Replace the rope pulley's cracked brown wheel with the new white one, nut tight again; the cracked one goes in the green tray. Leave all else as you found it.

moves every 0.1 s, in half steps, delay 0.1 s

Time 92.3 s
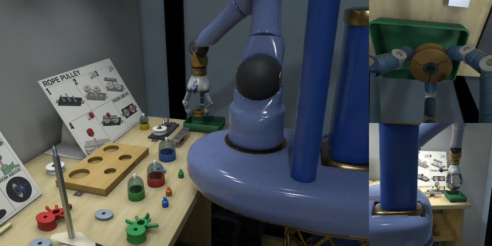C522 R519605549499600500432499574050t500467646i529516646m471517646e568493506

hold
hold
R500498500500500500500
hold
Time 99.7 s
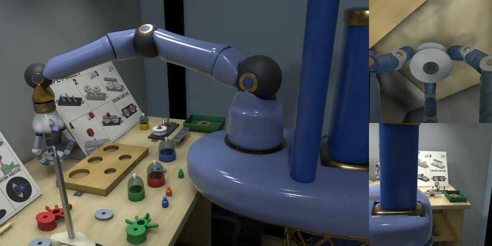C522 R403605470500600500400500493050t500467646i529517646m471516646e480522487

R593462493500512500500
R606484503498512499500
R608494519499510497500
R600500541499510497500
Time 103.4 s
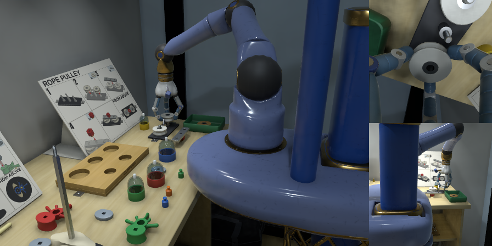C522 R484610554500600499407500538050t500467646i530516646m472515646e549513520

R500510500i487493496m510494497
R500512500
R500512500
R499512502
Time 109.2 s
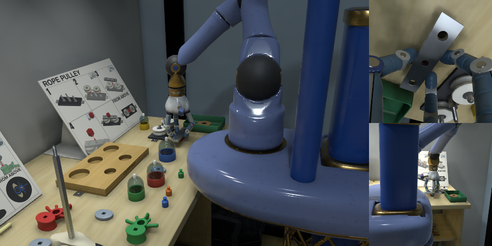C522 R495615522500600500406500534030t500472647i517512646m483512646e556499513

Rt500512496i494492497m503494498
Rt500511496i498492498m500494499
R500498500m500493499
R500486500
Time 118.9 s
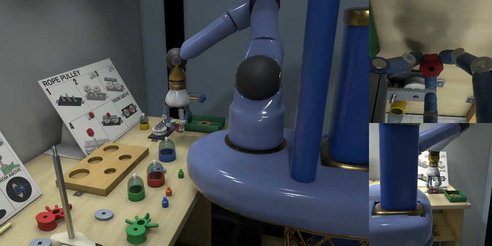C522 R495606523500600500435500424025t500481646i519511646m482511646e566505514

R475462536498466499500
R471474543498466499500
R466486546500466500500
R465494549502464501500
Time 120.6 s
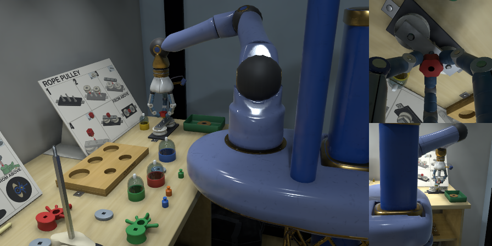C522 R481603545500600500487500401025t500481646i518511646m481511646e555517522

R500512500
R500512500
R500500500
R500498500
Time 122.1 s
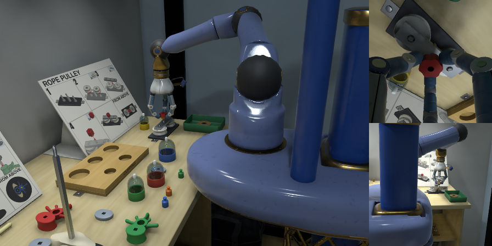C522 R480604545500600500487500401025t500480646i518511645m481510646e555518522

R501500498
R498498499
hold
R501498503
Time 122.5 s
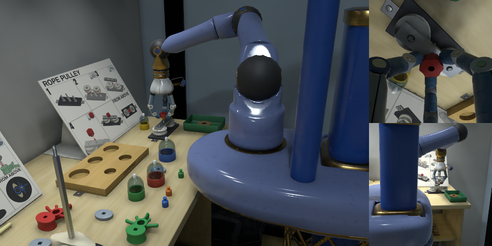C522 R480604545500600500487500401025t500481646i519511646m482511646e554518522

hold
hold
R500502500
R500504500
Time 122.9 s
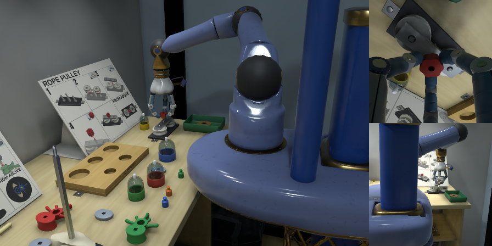C522 R481604545500600500487500401025t500481646i519511646m482511646e555518522

R500504500
hold
hold
R501502498
R501500496
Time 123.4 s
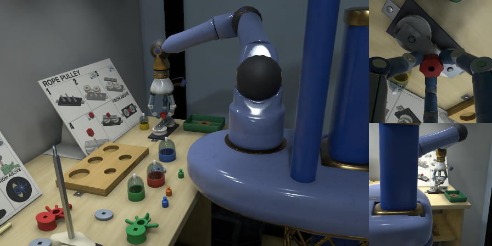C522 R481604545500600500487500401025t500481646i519511646m482511646e555518522

R503500499i487495494m512492494
R501498498
R499498496
R499500497
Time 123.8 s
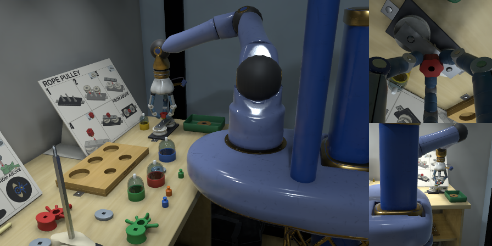C522 R481604545500600500487500401025t500481646i518511646m482511646e555517522

R500502500
hold
R500504500
hold
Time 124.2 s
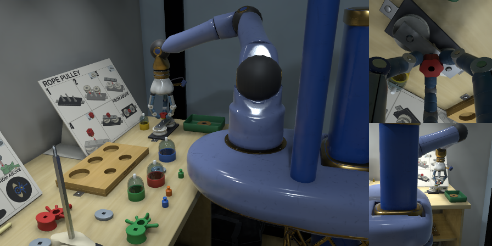C522 R481604544500600500487500401025t500481646i518511646m482511646e555518522

R500504500
R502502501
R502504501
hold
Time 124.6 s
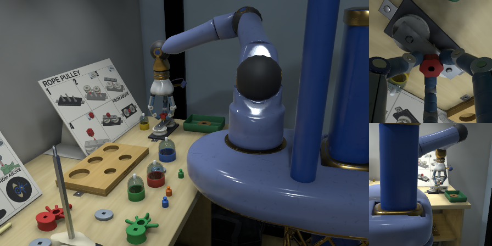C522 R481605545500600500487500401025t500481646i518511646m481511646e555518522

R500504500
hold
R500504500
hold
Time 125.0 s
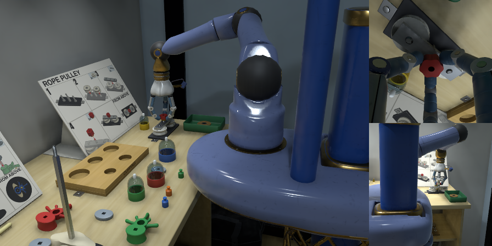C522 R481606545500600500487500401025t500481646i518512646m481511646e555518522

R500504500i488493495m513493494
hold
R500504500
hold
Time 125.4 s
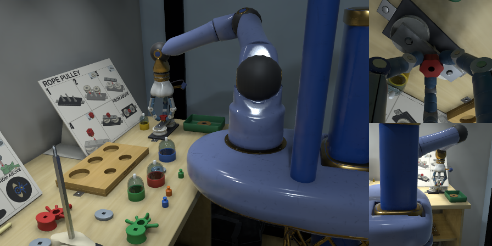C522 R481607545500600500487500401025t500481646i518511646m481511646e555519522

R502504501
R500504500
R500506500
hold
R500504500
hold
R500502500
hold
R500500500
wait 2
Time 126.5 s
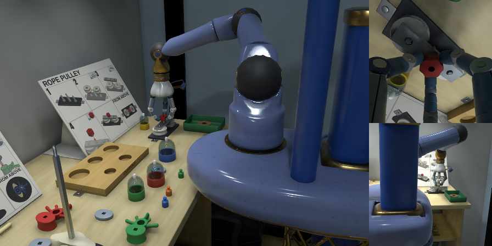C522 R481607544500600500487500401025t500481646i518511646m481511646e554519522

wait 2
R500500500500544500500
R501500498500588500500
R501500498500606500500
R503500497499608502500
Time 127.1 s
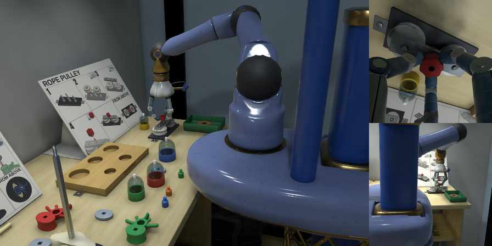C522 R481607544500600500442500419025t500481646i519511646m482511646e553516521

R501500496499608502500
R501500496500608500500
R499500496500608500500
R499500496500608500500t500509496i487495494m513492494
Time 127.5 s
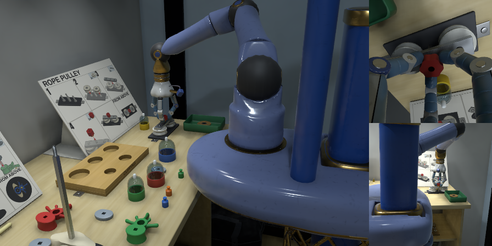C522 R481607544500600500401500484025t500481646i518511646m482511646e551510519

R499500496499608502500
R497500495499608502500
R497500497499608502500
R497500497500608500500
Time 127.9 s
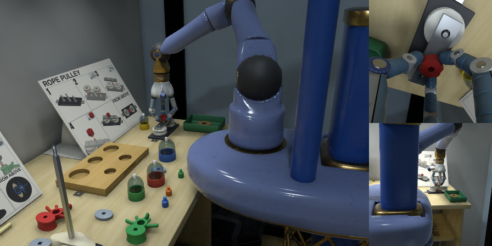C522 R481607544500600500419500559025t500481646i518511646m481511646e547505517

R495500496500608500500
R495500496499608502500
R494500498499606502500e487490494
R494500498499606502500e497504501
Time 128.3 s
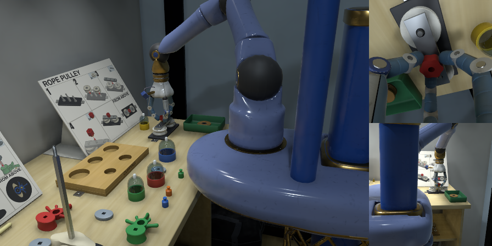C522 R480607543500600500484500599025t500481646i518511646m481512646e543501514

R494500498499608502500e499504502
R496500499499608502500e497502501
R496500501500608500500e499504504
R496500501500608500500e497504501
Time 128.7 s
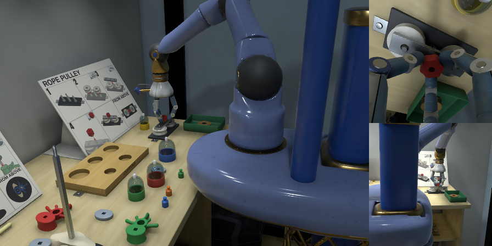C522 R480607544501600500558500581025t500482645i518512646m481512646e543502515

R496500501501608503500e499504502
R496500501501608503500
R497500503499608502500
R497500503500602500500t500507497m513489493
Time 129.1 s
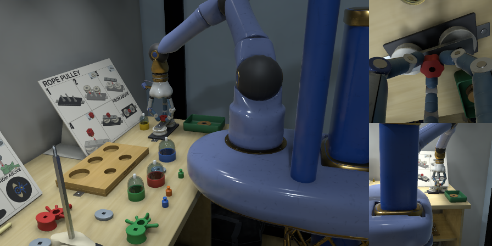C522 R480607544500600499599500517025t500482645i518512646m482513646e541501514

R497500501500564500500
R497500501502526501500
hold
hold
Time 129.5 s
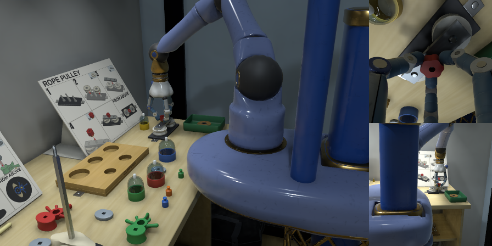C522 R480607544501600500599499487025t500482645i518512646m482512646e539499512

Rt500505498i490495496m510492495
Rt500502500i496498499m504497499
R496500501499496502500t500499500i501500500m499500500
R496500501499490502500t500499500i501501500m499501500
R498502499500452500500t500498500i501501500m499500500
R500500500501410498500t500497500i502501500m499500500
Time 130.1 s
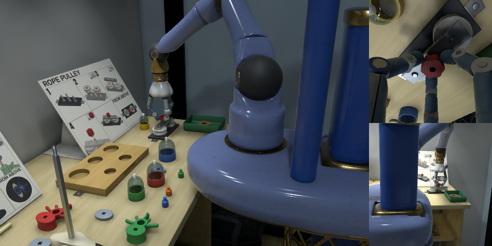C522 R480607544500600500600500493029t500481646i520513646m479514647e540500513

R500500500501388498500t500493500i505502500m496502500
R502500501500386500500t500491500i506502500m493504499
R500500500500384500500m493504499
R500500500500384500500t500495501m497501500
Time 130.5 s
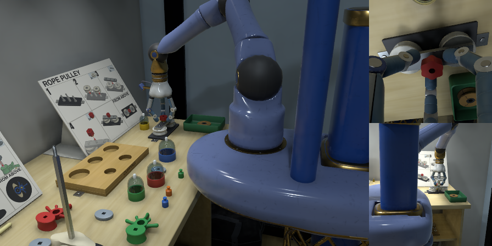C522 R480607544500600500575500566041t500473646i525515646m475515646e545505516

R502500501499384497500
R502500501501386498500
R500500500500386500500m501499500
R501500498500384500500
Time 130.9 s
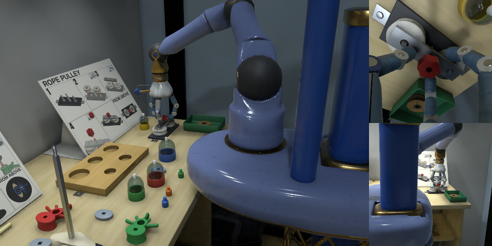C522 R480607544500600501501499600046t500469647i526515647m473516647e549510519

R500500500501384498500
R500500500501384498500
R500500500499384497500
R502500501498384499500
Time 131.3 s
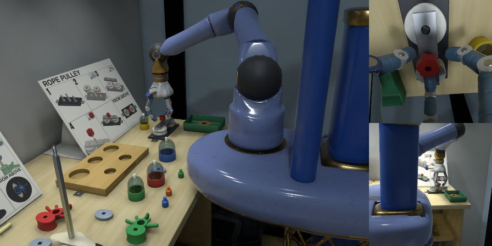C522 R480607544500600501426499568046t500469647i526515647m473516647e552515521

R501500498500386500500e516530509
R500500500500384500500e509514505
R500500500501384498500e502502501
R500500500501384498500
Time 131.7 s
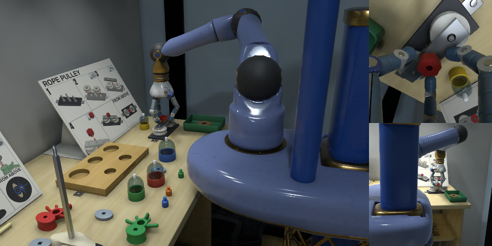C522 R480607544499600500400499491046t500469647i526515647m473516647e554519522

R500500500500386500500e499494497
R502500501500386500500
R500498500501386498500e502502501
R500500500501384498500e498498499
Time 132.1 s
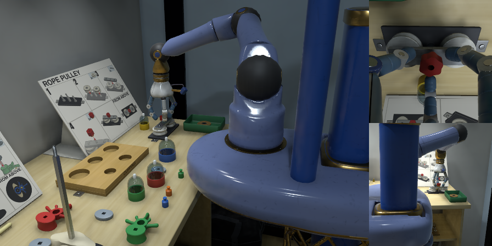C522 R480607544499600500440499420046t500469647i526515647m473516647e554519522

R500500500500384500500
R501500498500384500500e498498499
R502498501500384500500e498498499
R500498500501384498500
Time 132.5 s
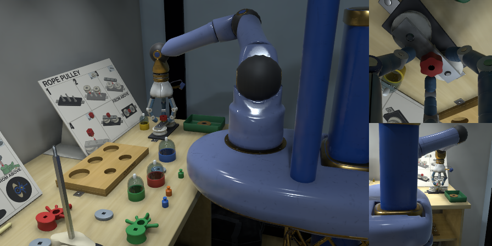C522 R480607544500600499519499402046t500469647i526515647m473516647e554519522

R500498500500386500500
R500500500500392500500t500503500i498498500m502499500
R501500498500432500500t500509500i493496500m507496500
Rt500513500i490494500m510494500
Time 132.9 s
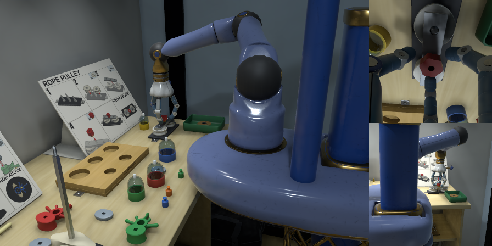C522 R480607544500600499583500444043t500471647i526515647m474515646e555522523

R500500500500496500500t500508500i490494500m510494500
R500500500500508500500t500506500i495497500m505497500
R500500500500548500500t500503499i498499499m502499499
R500502500500590500500t500507497i493496496m506497497
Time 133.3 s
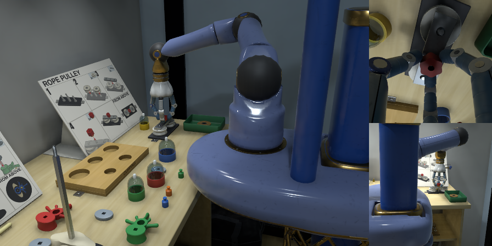C522 R480607544500600499582500443027t500479648i520511648m481511647e555521523

R500500500500610500500t500511495i487493493m511493494
R500498500500616500500t500513494i484492492m513491493
R500498500501616503500
R500498500501616503500t500512495i485493493
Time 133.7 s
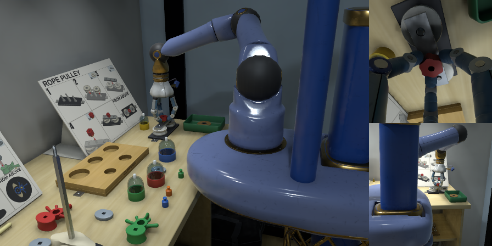C522 R480607544500600499518499402025t500481647i519510647m483511646e553517522

R501498498500616500500
R499498497498616499500
R498498499499616502500
R498498499499616502500
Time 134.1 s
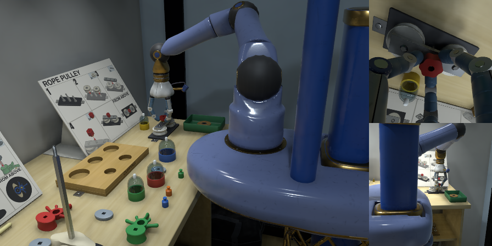C522 R480607544500600500439500421025t500480647i519510647m483511646e551512520

R498498499500616500500
R498498499500614500500e475468486
R498498499501614503500
R496498499501614503500i484495493
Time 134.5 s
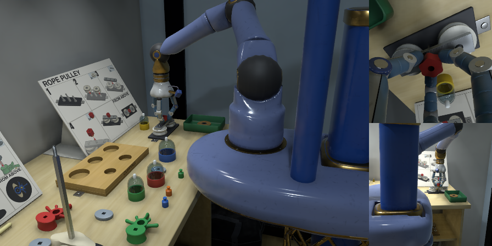C522 R481607544500600500400500493025t500480647i519510647m483510646e547505517

R496498501499614502500
R496498501499616502500e484486491
R497498501500616500500e491492495
R497498501499616502500e496498499
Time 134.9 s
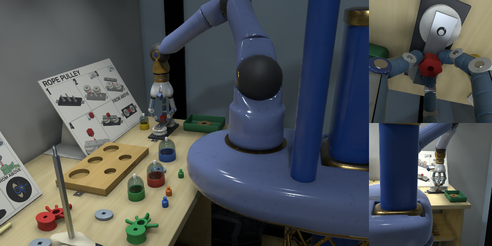C522 R481608544500600500428500569025t500480647i518510646m482510646e543502515

R497498501499616502500e498500499
R497498501502616501500i487494493e497498497
R497498501502614501500e498500499
R497498501501614503500e503502503
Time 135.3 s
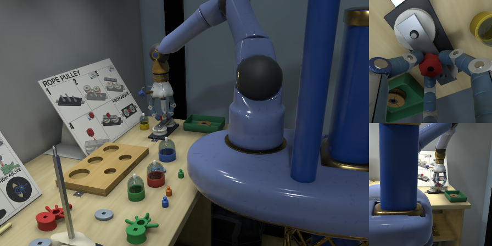C522 R480608544501600500503500600025t500480647i517510646m481510646e543502515

R499498502499614502500e502500501
R499498502500616500500e500502500
R499498502502614501500
R499498502502616501500
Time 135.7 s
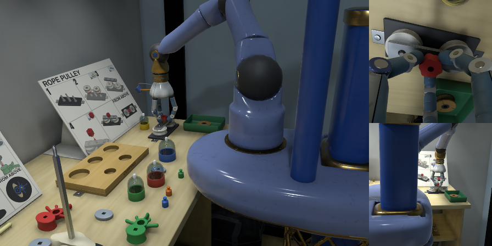C522 R480608544501600499576500565025t500481647i517511646m481510646e542502514

R499498502499616502500
R500498500499608502500
R500496500502570501500
hold
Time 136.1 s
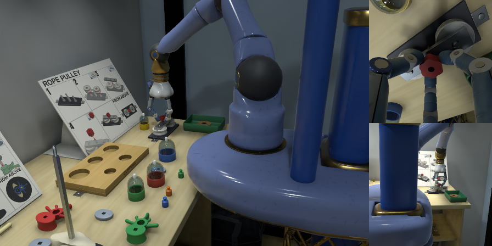C522 R480608544500600499600500493025t500481647i518511646m482511646e538498511

R500498500500504500500
Ri486492494m514491493
Rt500508496i490494495m510493495
Rt500503499i496498499m504498499
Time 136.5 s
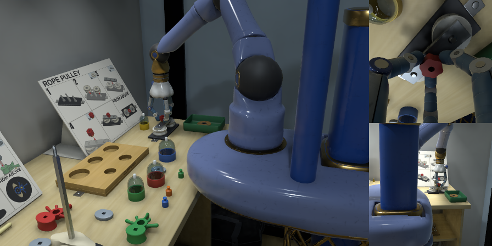C522 R480608544500600499599500488026t500481647i518511647m481511647e538498511

Rt500499500i500501500m499500500
Rt500499500i501501500m499501500
R500498500500492500500t500498500i502501500m498501500
R500498500500452500500t500498500
R500500500501410498500t500493500i505502500m496502500
R502502501501390498500t500493500i506503500m495503500
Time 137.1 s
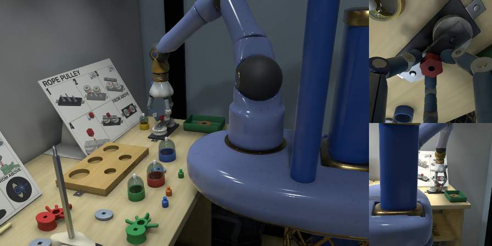C522 R480607544500600500599500510031t500478647i520513647m479512647e540500513

R500500500500386500500i504502500
R501500498500386500500m498501500
R500500500500384500500
R500500500501384498500
